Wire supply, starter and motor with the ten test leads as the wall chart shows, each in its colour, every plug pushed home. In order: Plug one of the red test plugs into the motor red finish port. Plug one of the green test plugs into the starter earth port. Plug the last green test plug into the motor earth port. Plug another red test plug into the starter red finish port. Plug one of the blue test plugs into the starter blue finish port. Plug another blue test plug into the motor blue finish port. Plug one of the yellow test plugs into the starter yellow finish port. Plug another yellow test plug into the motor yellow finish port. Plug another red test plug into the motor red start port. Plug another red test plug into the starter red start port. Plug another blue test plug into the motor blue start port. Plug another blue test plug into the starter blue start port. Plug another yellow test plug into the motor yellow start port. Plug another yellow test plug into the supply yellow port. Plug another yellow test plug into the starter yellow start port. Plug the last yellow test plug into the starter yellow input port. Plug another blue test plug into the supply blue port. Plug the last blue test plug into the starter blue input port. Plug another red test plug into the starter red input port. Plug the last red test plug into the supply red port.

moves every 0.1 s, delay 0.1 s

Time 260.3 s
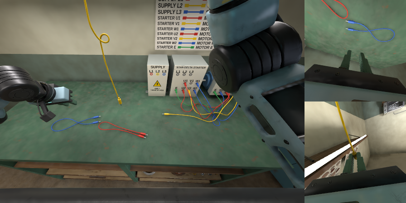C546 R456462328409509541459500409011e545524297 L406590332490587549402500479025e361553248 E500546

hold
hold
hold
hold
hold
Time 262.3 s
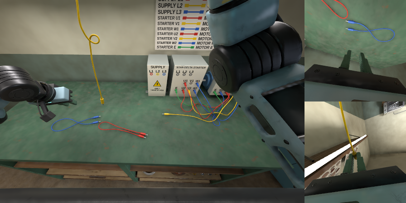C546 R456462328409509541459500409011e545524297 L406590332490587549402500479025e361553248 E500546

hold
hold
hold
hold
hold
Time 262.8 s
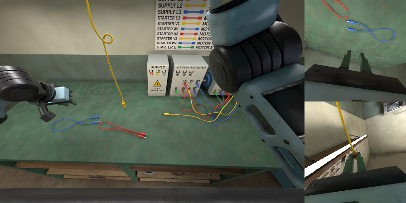C546 R456462328409509541459500409011e545524297 L406590332490587549402500479025e361553248 E500546

hold
hold
hold
hold
hold
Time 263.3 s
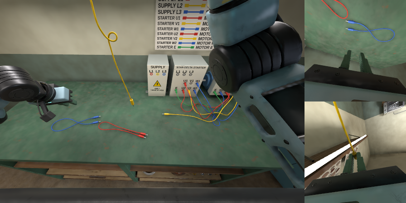C546 R456462328409509541459500409011e545524297 L406590332490587549402500479025e361553248 E500546

hold
hold
hold
hold
hold
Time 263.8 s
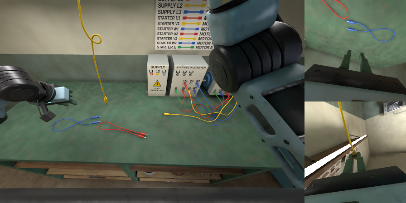C546 R456462328409509541459500409011e545524297 L406590332490587549402500479025e361553248 E500546

hold
hold
hold
hold
hold
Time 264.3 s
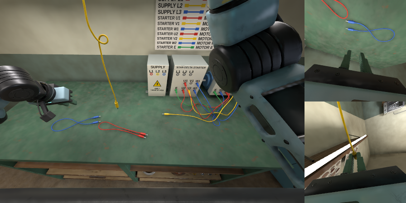C546 R456462328409509541459500409011e545524297 L406590332490587549402500479025e361553248 E500546

hold
hold
hold
hold
hold
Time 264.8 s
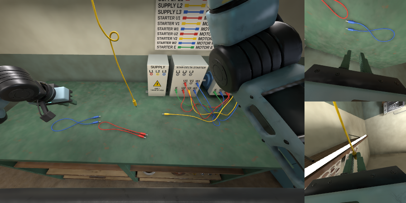C546 R456462328409509541459500409011e545524297 L406590332490587549402500479025e361553248 E500546

hold
hold
hold
hold
hold
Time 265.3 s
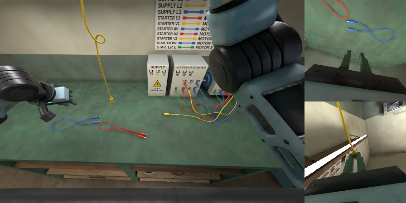C546 R456462328409509541459500409011e545524297 L406590332490587549402500479025e361553248 E500546

hold
hold
hold
hold
hold
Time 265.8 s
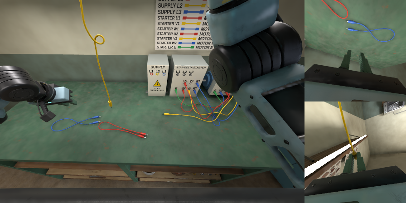C546 R456462328409509541459500409011e545524297 L406590332490587549402500479025e361553248 E500546

hold
hold
hold
hold
hold
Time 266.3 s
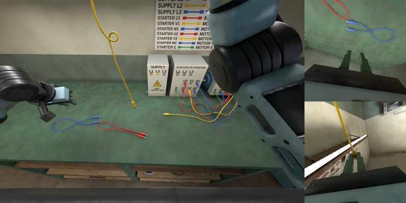C546 R456462328409509541459500409011e545524297 L406590332490587549402500479025e361553248 E500546

hold
hold
hold
hold
hold
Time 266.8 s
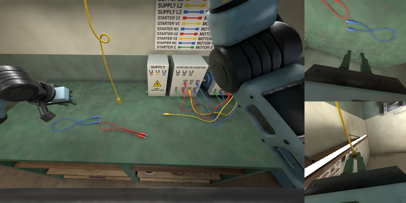C546 R456462328409509541459500409011e545524297 L406590332490587549402500479025e361553248 E500546

hold
hold
hold
hold
hold
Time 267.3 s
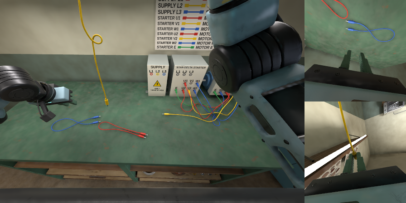C546 R456462328409509541459500409011e545524297 L406590332490587549402500479025e361553248 E500546

hold
hold
hold
hold
hold
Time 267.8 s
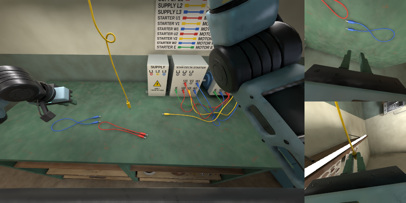C546 R456462328409509541459500409011e545524297 L406590332490587549402500479025e361553248 E500546

hold
hold
hold
hold
hold
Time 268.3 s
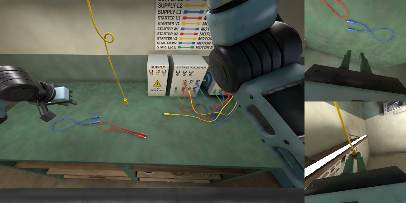C546 R456462328409509541459500409011e545524297 L406590332490587549402500479025e361553248 E500546

hold
hold
hold
hold
hold
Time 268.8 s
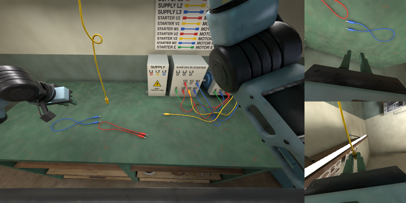C546 R456462328409509541459500409011e545524297 L406590332490587549402500479025e361553248 E500546

hold
hold
hold
hold
hold
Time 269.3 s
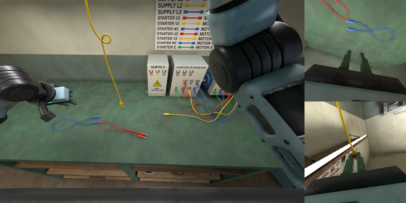C546 R456462328409509541459500409011e545524297 L406590332490587549402500479025e361553248 E500546

hold
hold
hold
hold
hold
